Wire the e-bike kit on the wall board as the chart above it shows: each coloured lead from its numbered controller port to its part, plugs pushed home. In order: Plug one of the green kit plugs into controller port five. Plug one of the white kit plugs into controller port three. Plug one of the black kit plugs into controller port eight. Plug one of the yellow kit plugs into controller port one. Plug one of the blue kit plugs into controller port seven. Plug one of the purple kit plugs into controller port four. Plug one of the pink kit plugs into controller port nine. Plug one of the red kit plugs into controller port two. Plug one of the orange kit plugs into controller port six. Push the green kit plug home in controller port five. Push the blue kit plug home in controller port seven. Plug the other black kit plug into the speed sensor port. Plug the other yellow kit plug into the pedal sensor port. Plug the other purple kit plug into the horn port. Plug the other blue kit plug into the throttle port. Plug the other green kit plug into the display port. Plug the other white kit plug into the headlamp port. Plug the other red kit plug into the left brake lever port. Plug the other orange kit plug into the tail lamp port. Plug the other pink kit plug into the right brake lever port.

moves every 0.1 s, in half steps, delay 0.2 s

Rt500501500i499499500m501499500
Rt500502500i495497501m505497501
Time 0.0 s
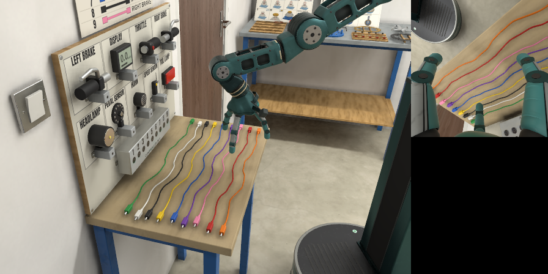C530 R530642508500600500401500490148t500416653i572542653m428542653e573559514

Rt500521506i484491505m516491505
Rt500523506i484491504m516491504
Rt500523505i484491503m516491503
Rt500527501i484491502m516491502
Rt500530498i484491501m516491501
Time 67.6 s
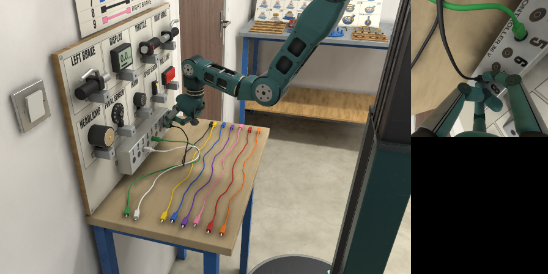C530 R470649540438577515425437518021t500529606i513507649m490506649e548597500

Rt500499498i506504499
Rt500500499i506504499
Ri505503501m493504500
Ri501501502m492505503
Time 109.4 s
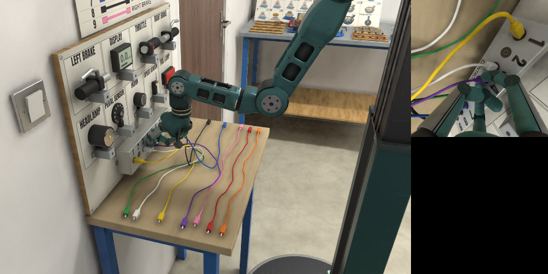C530 R460648507437576519427435521020t500529606i511507649m488507649e547599487

R485500505
R485500505
R485500505
hold
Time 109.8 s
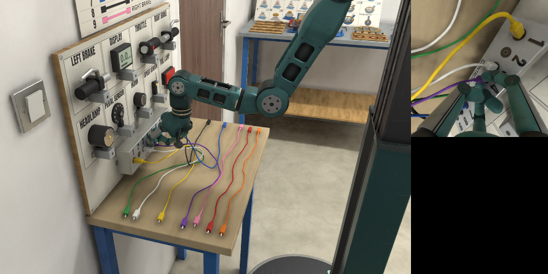C530 R460648507437575519428434521021t500529603i511507650m488507649e547599487

hold
Rt500500502i506504499m494504499
Rt500500503
Rt500500502i506504499
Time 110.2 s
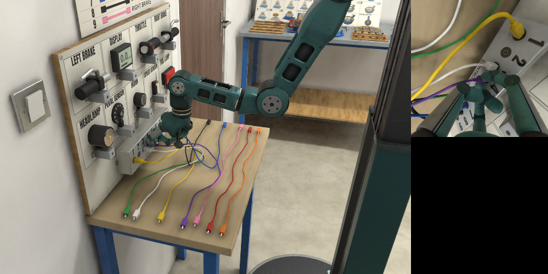C530 R460648507437575519428434521021t500529604i512507649m488507649e547599487

Rt500500498i507504500m493504500
Ri505503503m494503503
Ri503502504m496502504
Ri499499503m501500503
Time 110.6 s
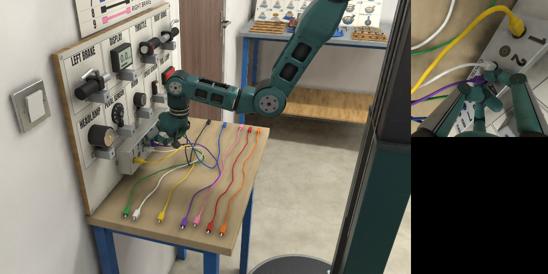C530 R458649508437575519428434521030t500529604i518510648m482510648e547599487

Ri497498502m503498502
Rt500500501i497498502m503498502
Rt500500502
hold
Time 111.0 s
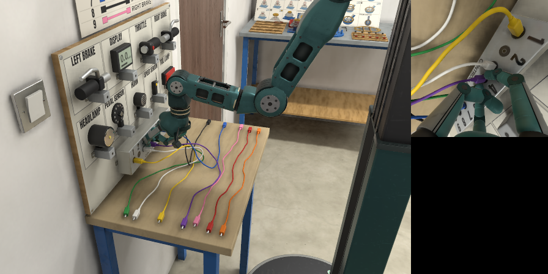C530 R459648508437575519428434521026t500529604i515509651m485509651e547599487

hold
R511482496
R527462487500496500500
R538454468500484500500t500500502i503502499m497502499
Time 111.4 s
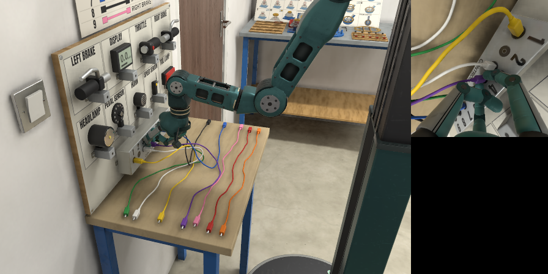C530 R459647507436575519428434521026t500529605i515509652m485509652e547599487

R540458451500470500500m498501500
R533474449501470502500i502501500
R516490472501482502500
Rm500500501
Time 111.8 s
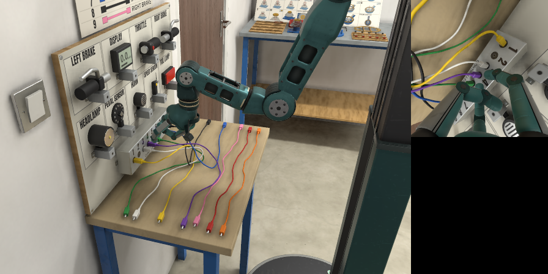C530 R466639499434574509426433509029t500529607i517510651m483510652e554602485

hold
hold
hold
R512496485501492502500
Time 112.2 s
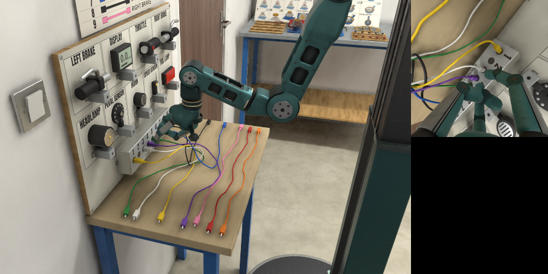C530 R467639498433574507426433507029t500529607i517510652m483510653e555602484

R523496467501482502500
R532496449501474504500
R537496439501468504500
R541496434501464504500
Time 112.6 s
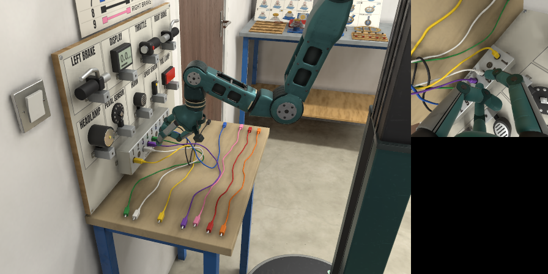C530 R470638492432573500427432499029t500529607i517510652m483510653e559603483

R540498432501462504500
R540500430501462502500
R538500430501462502500
R539500432501462502500
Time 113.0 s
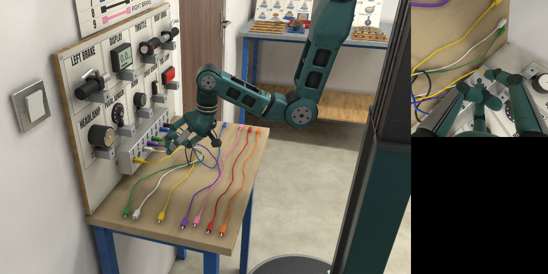C530 R479638477432572483431430480029t500529607i517510652m483510653e568605481

R537502435500462500500
R535506435499462498500
R532508439501464497500
R531512441501464497500
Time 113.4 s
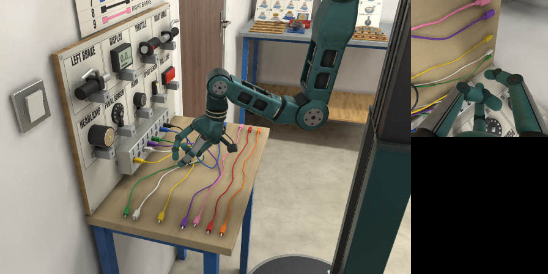C530 R486638463439572466439430462029t500529607i517510652m483510653e573605480

R528516446501462496500
R523520450503462495500
R520522453503464495500
R518526458502464493500
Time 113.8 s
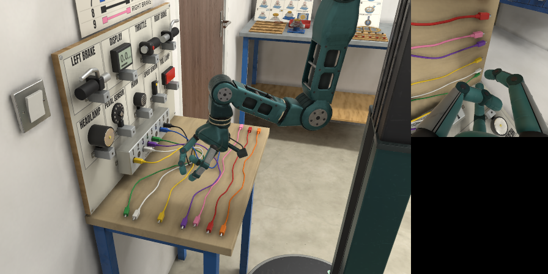C530 R492641451451574453450433446029t500529607i517510652m483510653e574605479

R513532464502462493500
R509538470503462495500
R506540473502464499500
R502538480500470500500
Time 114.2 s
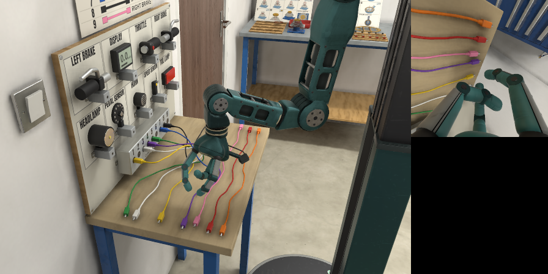C530 R496648443468576444463435433029t500529607i517510652m483510653e571605478

R500532487500476500500
R498526494500482500500
R499520496500488500500
R499510498500494500500
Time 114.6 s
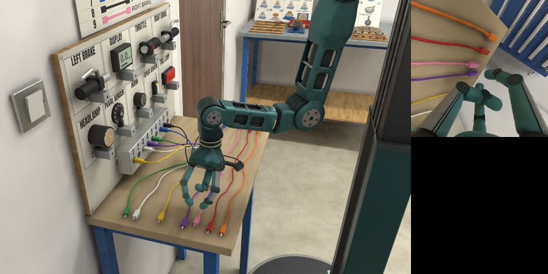C530 R496655440480576439476436427029t500529607i517510652m483510653e568605478

R500504500
hold
hold
R498510501
R498524501
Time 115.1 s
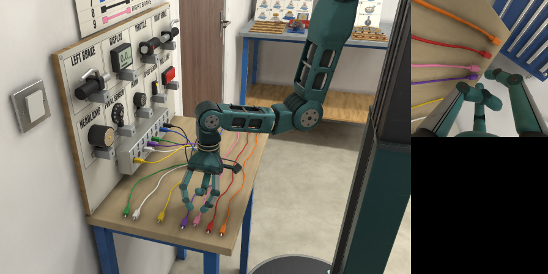C530 R496656440481576438478436427029t500529607i517510652m483510653e567605477

R498532501
R500534500
R500528500
R500520500502500499500
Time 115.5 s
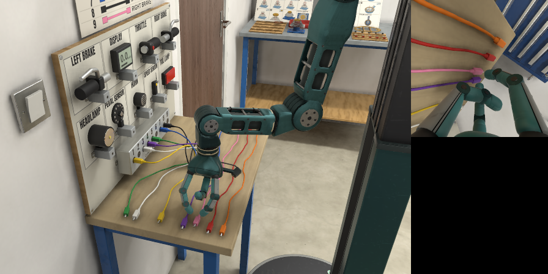C530 R496661440481576438478435427029t500529607i517510652m483510653e567605477

R500512500
hold
hold
R500500500
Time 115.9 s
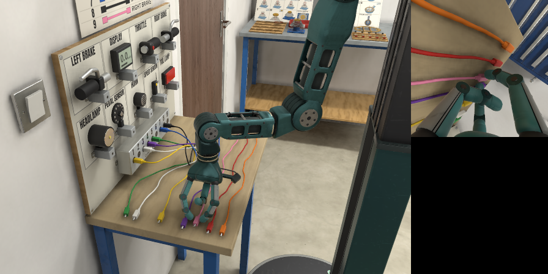C530 R496665440482577439478436426029t500529607i517510652m483510653e567605477

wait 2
Ri489493496m512493495
R500500500i486492493m514492493
Ri486492492m514492492
Ri487492492m513492492
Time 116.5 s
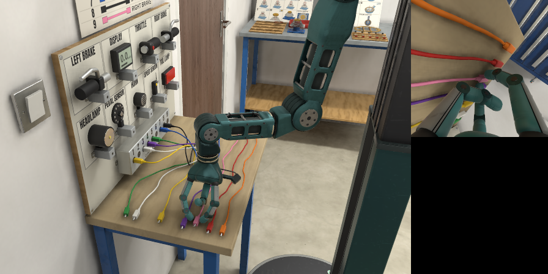C530 R496665440481577439478436426023t500529607i513508651m487507651e567605477

Ri487492492
hold
hold
hold
Rt500500497
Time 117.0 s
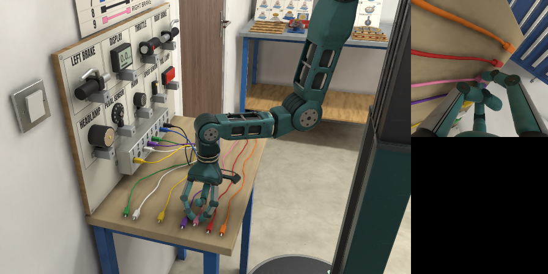C530 R496665440481577439478436426021t500529607i512507650m488507650e567605477

hold
hold
hold
R501474504
R501448508500502500500
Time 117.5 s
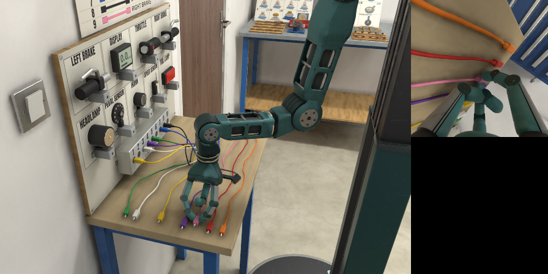C530 R496665440481577439478436426021t500529604i512507650m488507650e567605477

R499424523500512500500
R499416536498524501500
R497420547497532503500
R496432552496536506500
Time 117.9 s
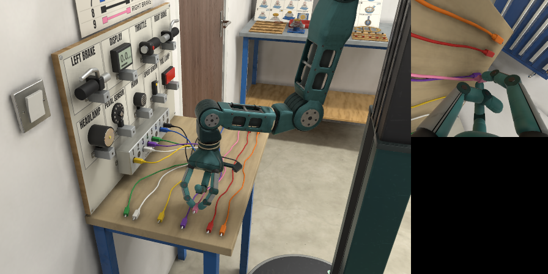C530 R496651444476577441472436429021t500529604i512507650m488507650e569605478

R495442554495538510500
R497448554494536515500
R496454556495536516500
R493458561494538515500
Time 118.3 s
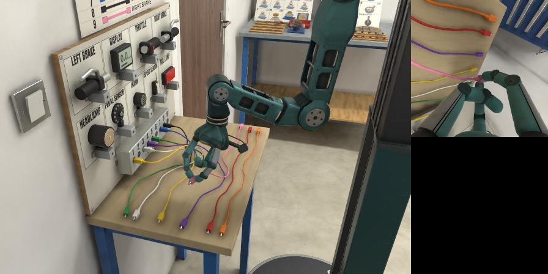C530 R494639455456573447459431440021t500529604i512507650m488507650e575606480

R492464570496538512500
R492470578497538509500
R491478587496540508500
R491482594497542505500
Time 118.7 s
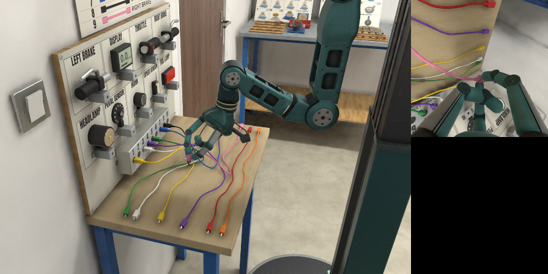C530 R493631470437566459452426454021t500529604i512507650m488507650e581606480

R491488598499540504500
R490494602499540503500
R488500609498540501500
R487502612499540498500
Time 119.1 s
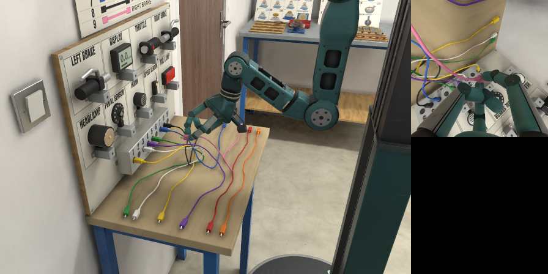C530 R491628490426563478443423471021t500529604i512507650m488507650e580606480

R487506612499540496500
R487508612499540496500
R487512612496538495500
R487514612496538495500
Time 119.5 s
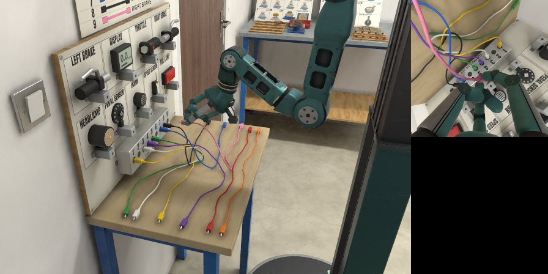C530 R488629517424565500436424492021t500529604i512507650m488507650e573605484

R486518610495538491500
R486526604494538487500
R483544582491532484500
R479562556491526484500
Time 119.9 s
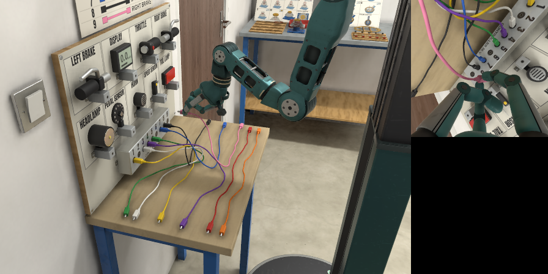C530 R486633537429569514432428510021t500529604i512507650m488507650e563603493

R475568532494516489500
R472560516
R469540508
R470518506500500500500
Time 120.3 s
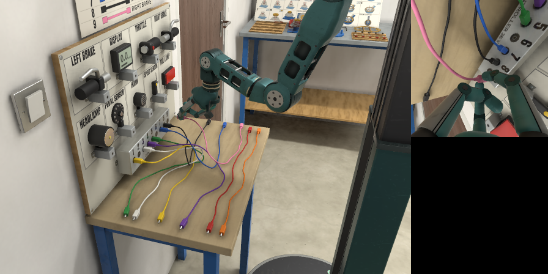C530 R481646546437575519428434522021t500529604i512507650m488507650e556601498

R480506504
hold
hold
hold
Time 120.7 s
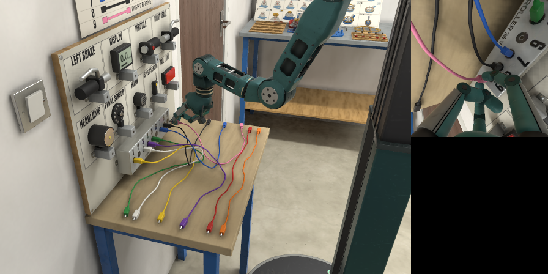C530 R477649547437575519428434522021t500529604i512507650m488507650e553599500

hold
hold
R496498501
R490496501501498497500
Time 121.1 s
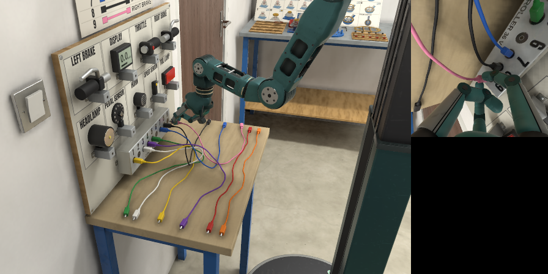C530 R477649547437575519428434522021t500529604i512507650m488507650e553599500

R488496502
R488498502
R487500504
R485500505
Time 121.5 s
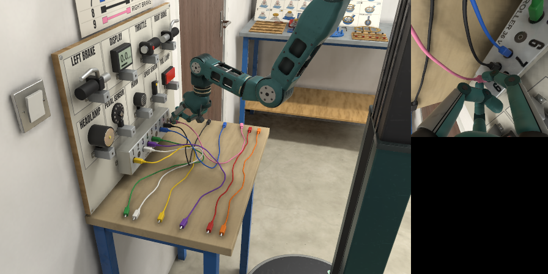C530 R475648547437576519427435521021t500529604i512507650m488507650e551598501

R479500507
R473500507
R469502508
R465502510t500500502
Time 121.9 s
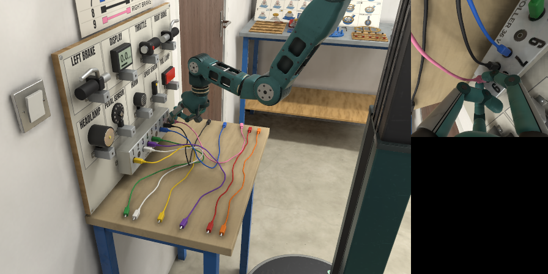C530 R473648548438576519427435522021t500529604i512507649m489507650e549597502

R469502508t500500499
R473500509t500499498
R481500506
R489498504
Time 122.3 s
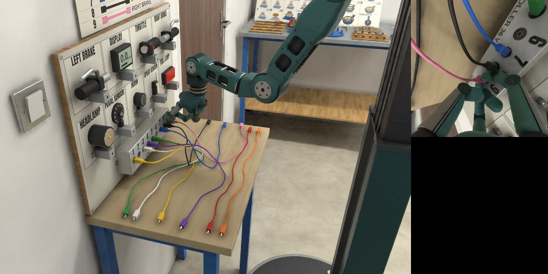C530 R472648548438576519427435522020t500529603i512507649m489507649e547596503

R491500503t500500501
hold
hold
Rt500501502i503502499m496502499
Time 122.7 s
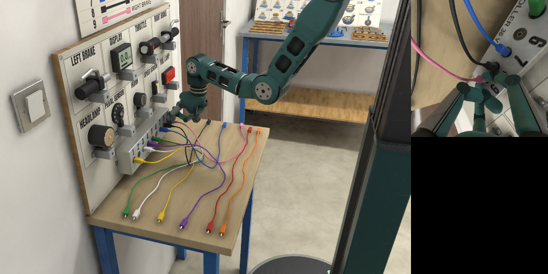C530 R472648548438576519427435521020t500528603i512507649m488507650e549597502

Rt500501502i506504499m494504499
Rm494504499
Rt500500498i506504498m494504498
Ri503502502m497502502
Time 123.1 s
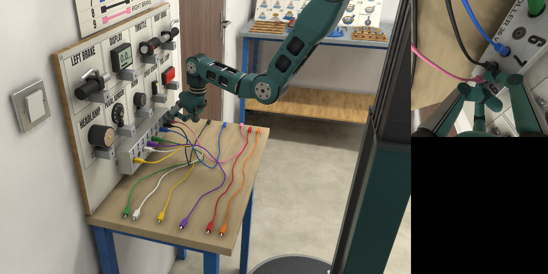C530 R471648548437575519428434521028t500529606i516509648m484509649e548596503

Rt500499498i501500503m499501503
Ri495497502m505497502
Ri494496501m506496501
Rt500500501i496498502m503498502
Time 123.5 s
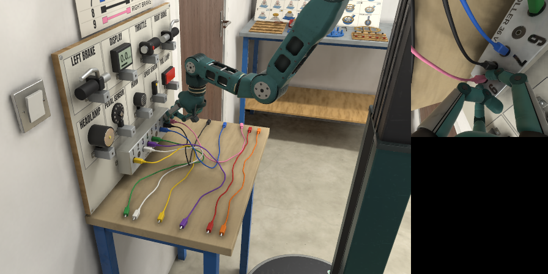C530 R471648548437575519428434521030t500529603i518510650m482510650e548596503

Ri501501502m499501502
Rt500501502i504502502m495503502
Rt500501502i506504501m493504501
R502496499t500501502i508504501m491505501
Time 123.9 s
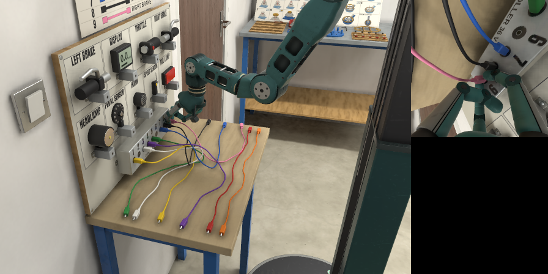C530 R471648548437575519428434521027t500529605i516509652m484509652e548596503

R511482496i508505501m492505502
R525466494500502500500
R523472494i501500500m501500500
Ri495497499m505497499
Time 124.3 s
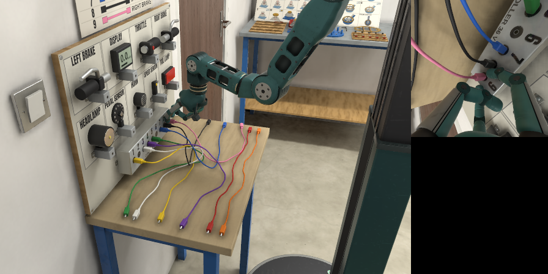C530 R473645548437575519428434522039t500530606i523513653m476514653e550597502

Ri494497500m506496499
Ri495497500
hold
R509492501500506500500
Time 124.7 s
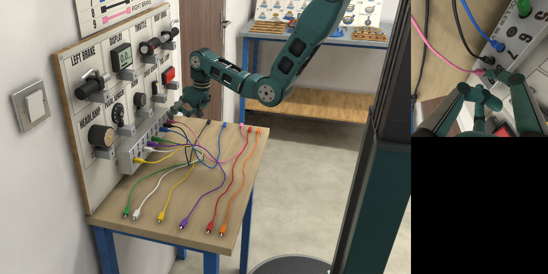C530 R475643547437575520428434522031t500530606i518510653m482510652e551598501

R522482503500514500500
R542478505500524500500
R557478506501532502500
R566484509501538504500
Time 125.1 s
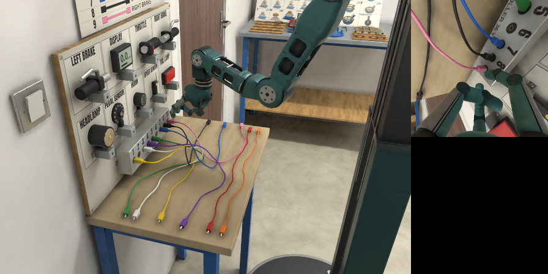C530 R481640548440575527431434530030t500530606i517510652m482510652e553599500

R571490512502540506500
R575496511504538505500
R577498510504538505500
R577498510501538504500
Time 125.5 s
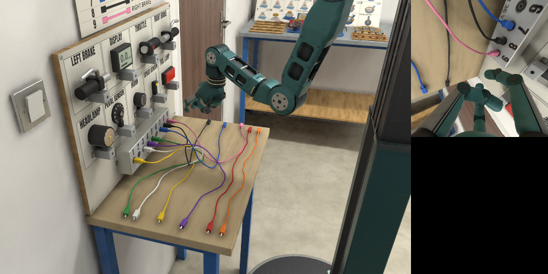C530 R494638551446573542442432545030t500530606i517510652m482510652e563603494

R577498510501538504500
R578500512501538502500
R578504512501540502500
R573506511500540500500
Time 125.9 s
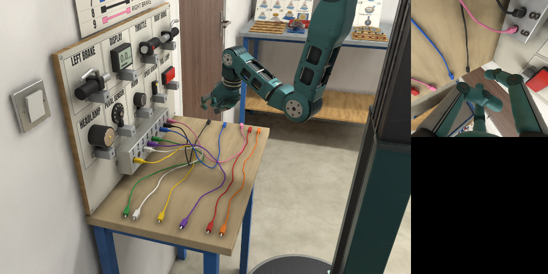C530 R510638553457571556458430558030t500530606i517510652m482510652e572605487

R571508510497538499500
R567508511497538499500
R563512511497538499500
R556516511495538497500
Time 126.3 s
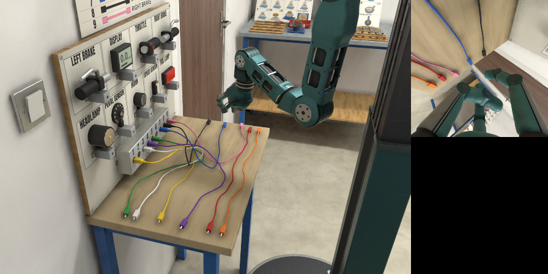C530 R525639555474572564475431568030t500530606i517510652m482510652e577606483

R550520511495538497500
R542526511495538497500
R537532509495538497500
R530536509495538497500
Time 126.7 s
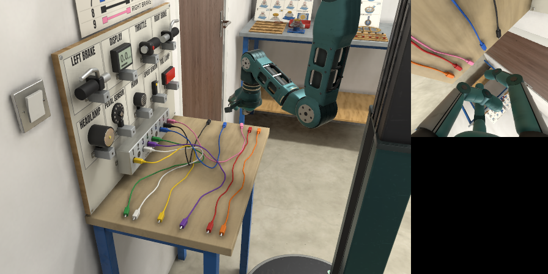C530 R537643558493575566494433574030t500530606i517510652m482510652e578606482

R522542509495538497500
R515542508497534499500
R508536506500528500500
R503528503500520500500
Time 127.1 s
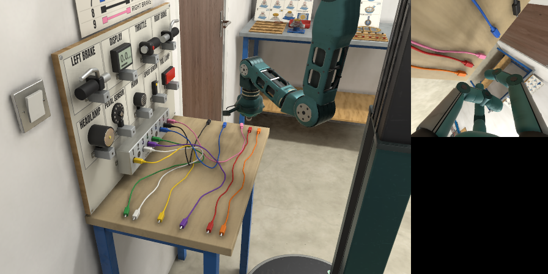C530 R542652559511577563513436575030t500530606i517510652m482510652e577606484

R501522502500514500500
R499514503500508500500
hold
hold
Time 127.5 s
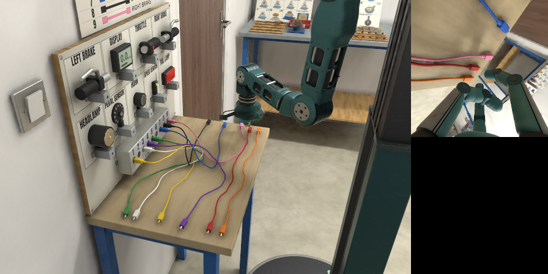C530 R543656560519576562522435573030t500530606i517510652m482510652e576605485

hold
R501512497
R501524496499502503500
R501532497
R500532500
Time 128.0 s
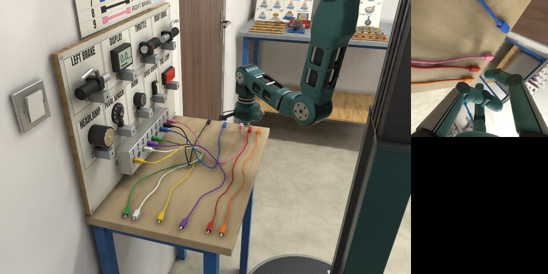C530 R543659560519577561522436573030t500530606i517510652m482510652e576605485

R500528500
R498520501
R500512500
R500506500
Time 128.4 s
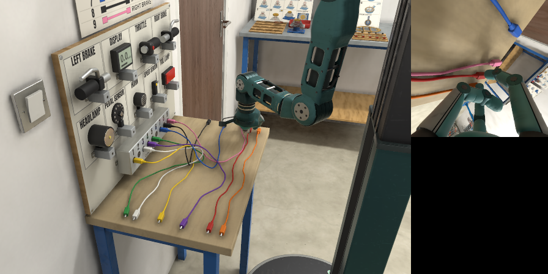C530 R543664560519577561523436573030t500530606i517510652m482510652e576605485

hold
R500502500
hold
hold
